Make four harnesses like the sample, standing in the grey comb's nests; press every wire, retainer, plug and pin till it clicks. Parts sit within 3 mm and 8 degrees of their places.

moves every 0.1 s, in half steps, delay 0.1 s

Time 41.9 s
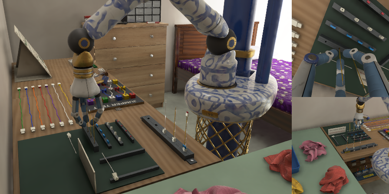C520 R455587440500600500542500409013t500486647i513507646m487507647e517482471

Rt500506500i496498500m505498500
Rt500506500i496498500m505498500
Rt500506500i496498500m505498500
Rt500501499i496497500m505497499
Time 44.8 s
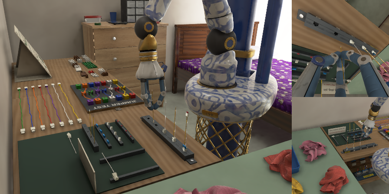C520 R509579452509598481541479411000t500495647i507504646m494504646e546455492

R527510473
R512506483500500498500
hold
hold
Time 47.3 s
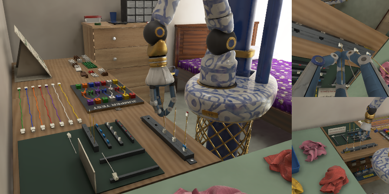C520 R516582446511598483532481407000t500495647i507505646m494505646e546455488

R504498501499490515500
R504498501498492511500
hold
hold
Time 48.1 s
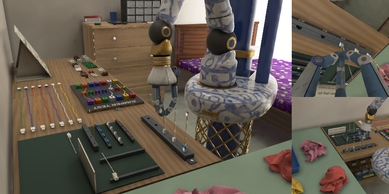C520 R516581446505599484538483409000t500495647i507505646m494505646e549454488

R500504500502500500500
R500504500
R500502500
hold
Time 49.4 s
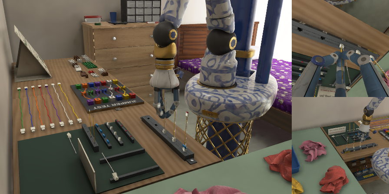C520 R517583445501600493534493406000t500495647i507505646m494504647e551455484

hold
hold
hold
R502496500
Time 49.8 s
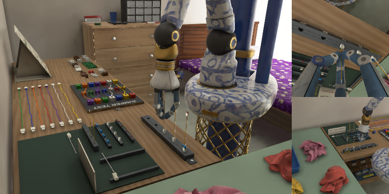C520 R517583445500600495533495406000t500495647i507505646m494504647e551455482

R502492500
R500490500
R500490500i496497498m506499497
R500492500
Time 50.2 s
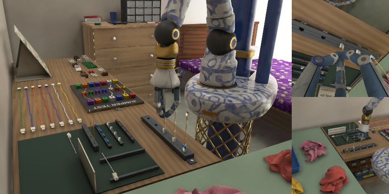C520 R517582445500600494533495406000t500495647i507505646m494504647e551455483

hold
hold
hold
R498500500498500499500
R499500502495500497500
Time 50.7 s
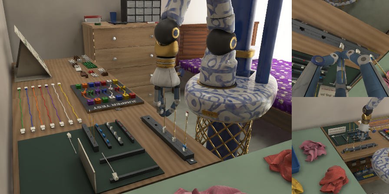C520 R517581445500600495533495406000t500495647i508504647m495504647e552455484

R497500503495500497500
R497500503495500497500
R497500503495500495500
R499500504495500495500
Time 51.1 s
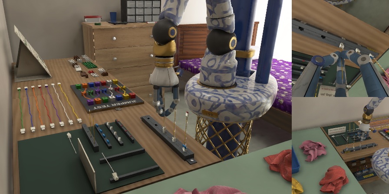C520 R516581445502600491533491406000t500495647i508504647m495504647e551455485

R499500504495500497500
R499500502495500497500
R497498503495500495500
R497498503495500497500i494498497m504498497
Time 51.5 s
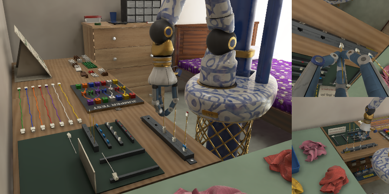C520 R516581446504599488533487406000t500495647i508504647m495504647e550455486

hold
hold
R500500500500500498500
hold
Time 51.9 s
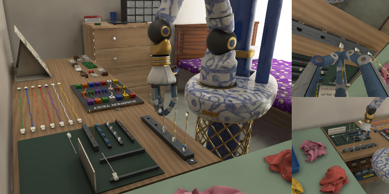C520 R516581446506599485533484407000t500495647i507505646m494504646e549455487

hold
R500502500
hold
R500504500
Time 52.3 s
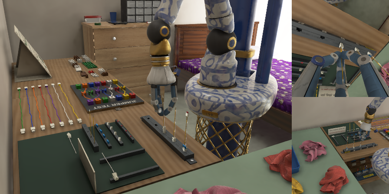C520 R516581446507599485533484407000t500495647i507505646m494504646e549455487

R500506500
hold
hold
hold
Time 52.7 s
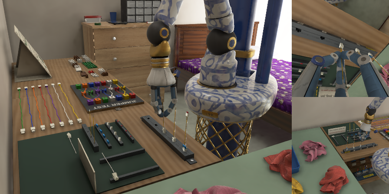C520 R516582446507599485533484407000t500495647i507505646m494504646e548455487

R501500498505502503500
R505502495510502506500
R506502492512502507500
R504504493510502508500
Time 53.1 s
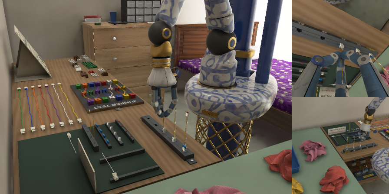C520 R516582446505599488532488406000t500495647i507505646m494504646e549455485

R503504495
R502504500502502501500
hold
hold
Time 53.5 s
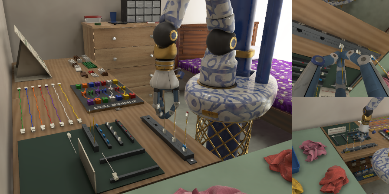C520 R517583445501600493531493405000t500495647i507505646m494504646e550455483

hold
R500496500
R500492498
R500488500
R500488500
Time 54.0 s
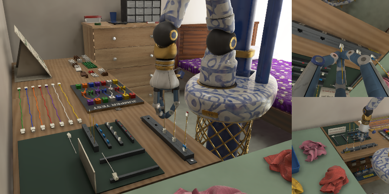C520 R517582445501600493531493405000t500495647i507505646m494504646e551455483

hold
hold
hold
R499500502498498499500
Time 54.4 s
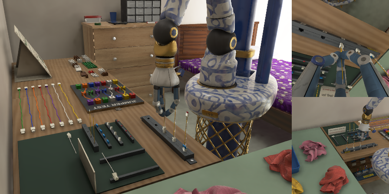C520 R517581445501600493531493405000t500495647i507505646m494504646e552455484

R499500502495498497500
R499500502495500497500
R499500504495500497500
R499500504495500497500
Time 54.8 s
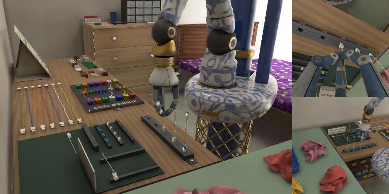C520 R516581445503600491531491405000t500495647i507505646m494504646e551455485

R497500505493500497500
R497500503493500497500
R499500502495500497500
R499500502495500497500i495496497m505499498
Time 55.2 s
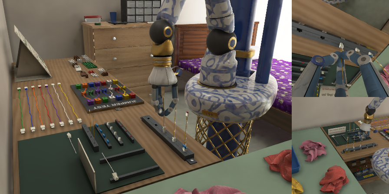C520 R516581446504599487531486406000t500495647i507505646m494504646e550455487

R499500504495498497500
hold
hold
hold
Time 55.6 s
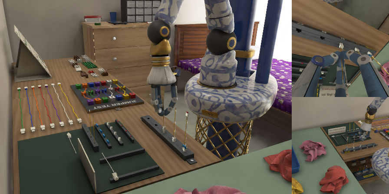C520 R516581446506598484532483407000t500495647i507504646m494504647e549455488

R503500495505500503500
R506500490512500506500
R506500490512500507500
R504502493510500506500i494498497
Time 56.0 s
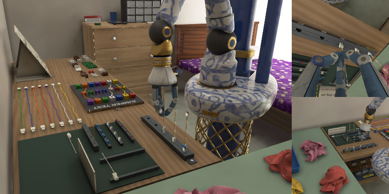C520 R516581446505599488532487406000t500495647i507504646m494504647e550455486

R503504497507500504500
R501506498
R500508500
R500508500
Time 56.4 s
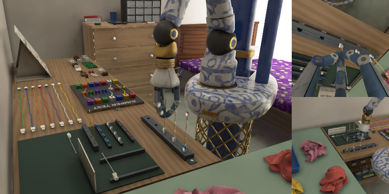C520 R517582445501600493532493406000t500495647i507504646m494504647e551455484

R500504500
hold
hold
Rt500501500i497499499m502499499
Rt500501500i499500500m501500500
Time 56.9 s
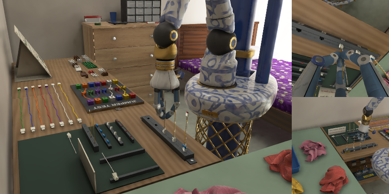C520 R517583445501600493532493406000t500495647i507504646m494504647e550455483

Rt500499500i501500500m499501500
Rt500498500i501501500m499501500
Rt500497499i502501499m498501499
Rt500497500i503502500m497502500
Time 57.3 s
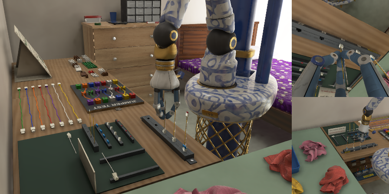C520 R517583445501600493532493406000t500494647i508505647m493505647e550455483

Rt500493500i506503500m495503500
Rt500494500i504502500m496502500
Ri502501500
hold
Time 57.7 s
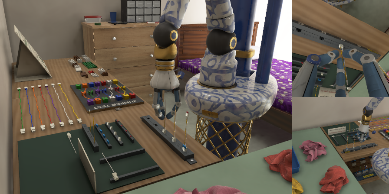C520 R517583445501600493532493406011t500487647i513507646m489507647e550455483

hold
hold
R501512498502496500500t500498500i501500500m498501500
R503522493506490501500
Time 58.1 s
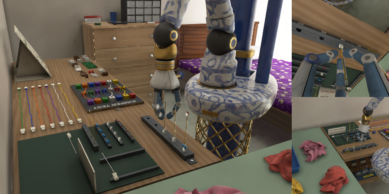C520 R517583445501600493532493406013t500486647i513508646m488508646e550455483

R502528491509488502500
R503526493507488503500m499500500
R503524493506490501500
R503520495504492501500
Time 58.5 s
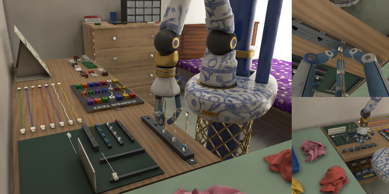C520 R517588443501600498539497408016t500484647i514508646m486508646e547458478

R500514498502496501500
R498510500
R498510500
R498512500
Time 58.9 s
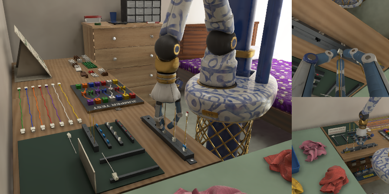C520 R517592443501600500543500410016t500484647i514508646m486508646e545460474

R500514500
R500518500
hold
R500516502
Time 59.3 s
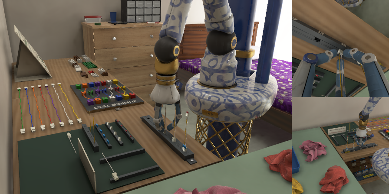C520 R517593443500600500543499410016t500484647i514508646m486508646e545461473

hold
hold
R502510501t500499500i501501500m499500500
R502506501
R500500500
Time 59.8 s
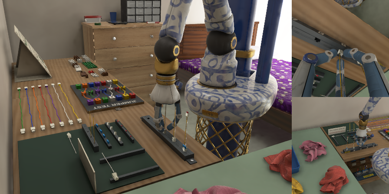C520 R517593443501600500543499410017t500483647i514508646m486508646e545461474

R500494500
R500484502
R500470502
R500454502
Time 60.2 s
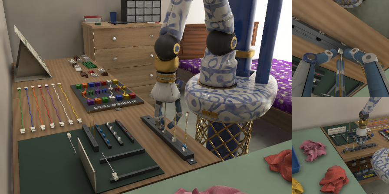C520 R517590443500600500543500410018t500483647i515509646m485508646e546460475

R500440502
R500420500
R497406497t500502500i498499500m502499500
R484418483497510495500t500505498i495497498m505497498
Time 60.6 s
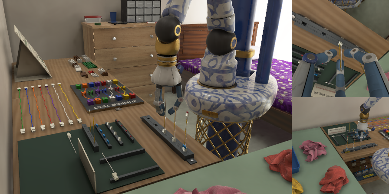C520 R517576443500600500542500409018t500483647i515509646m485508646e553455483

R468446466493522487500t500502500i498499500m502499500
R450490446489534480500t500505498i495497497m505497497
R441526434486542476500t500499501i501501501m499501501
R434542427484546475500
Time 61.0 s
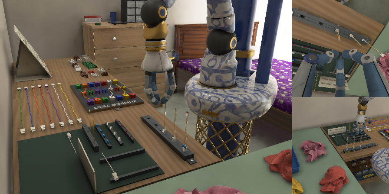C520 R510568435509599493525491404009t500488646i511506645m489506645e552454484

R431546426482548475500e416554450
R434546427480548476500
R436546427480548476500
R434546427482548475500
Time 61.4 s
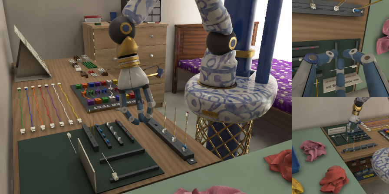C520 R497577419522595476489478403013t500486647i512508646m488507646e535465474

R433548425482550475500
R436548427482550475500
R440546430480546478500
R459546440486536485500
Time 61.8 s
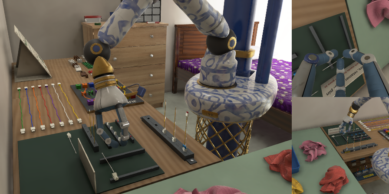C520 R483586403527586457452473416013t500486647i512508646m488507646e520480468

R479544456492524492500
R494528475495512495500
hold
hold
